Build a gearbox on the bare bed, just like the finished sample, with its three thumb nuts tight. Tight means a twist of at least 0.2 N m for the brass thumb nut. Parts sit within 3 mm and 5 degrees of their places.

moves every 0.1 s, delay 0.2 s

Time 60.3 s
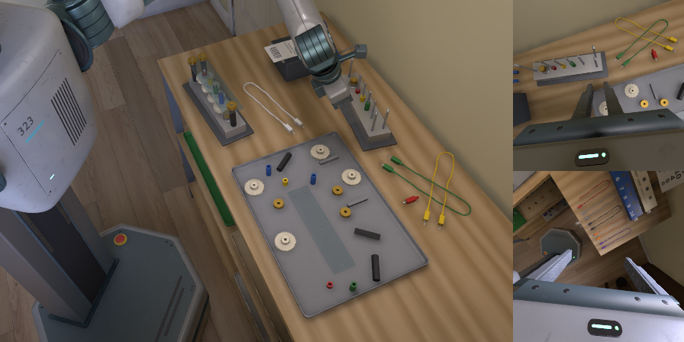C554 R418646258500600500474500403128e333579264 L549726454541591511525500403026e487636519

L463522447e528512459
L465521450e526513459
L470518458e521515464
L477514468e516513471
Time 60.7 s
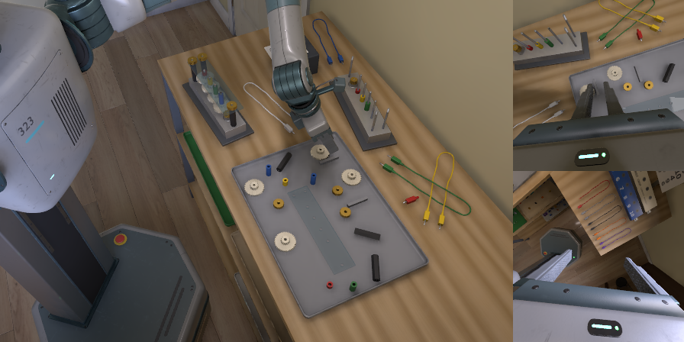C554 R418646258500600500474500403128e333579264 L536734437541591511525500403026e495639507

L486508481e510507480
hold
L497501497
hold
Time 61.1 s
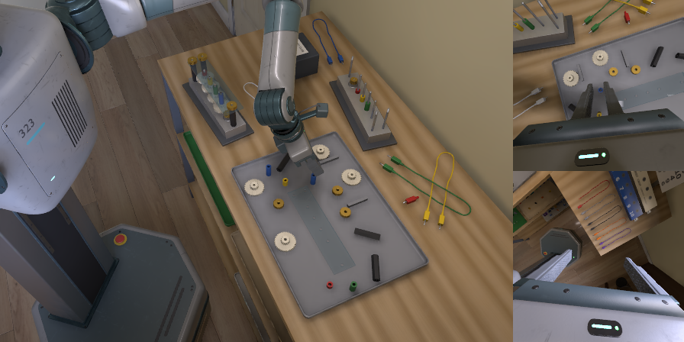C554 R418646258500600500474500403128e332580264 L528739425541591511525500403026e501643496

hold
hold
L500507501
L500514502
L500520502
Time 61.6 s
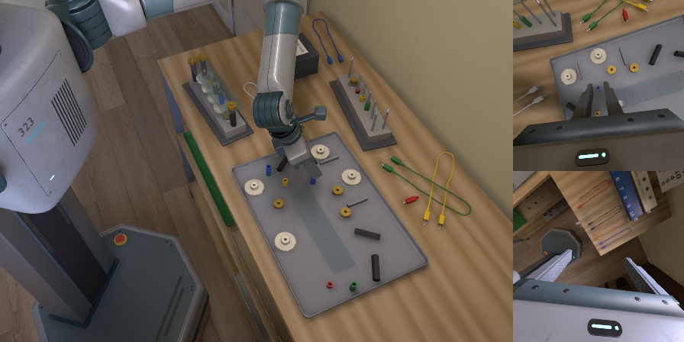C554 R418646258500600500474500403128e332580264 L527739424541591511525500403026e501643495

L499520502
L499517502
L499514501
hold
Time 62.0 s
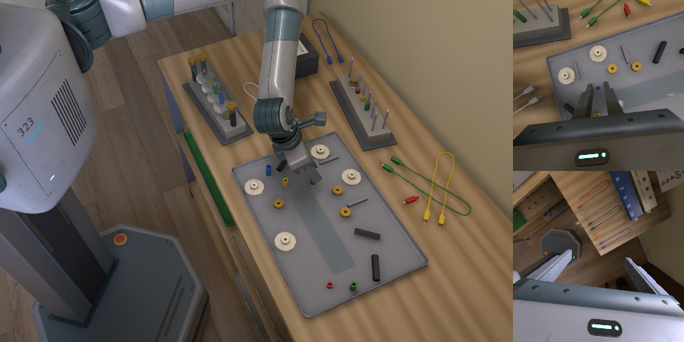C554 R418646258500600500474500403128e332580264 L528745425540591511525500403026e502647494

hold
hold
L499500501499501499474
hold
